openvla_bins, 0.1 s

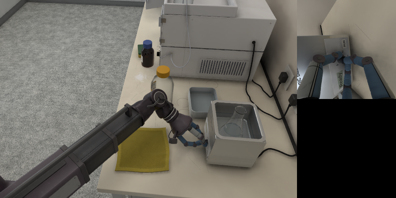R 200 168 903, 72 67 20, -33 8 94, 13, tips 0 -21 147, 0 0 136, -16 14 147. Camera 804, 0 -70 -71

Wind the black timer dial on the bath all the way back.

122 126 126 119 127 126 25 128 128 128 127 128 128 129 127 128
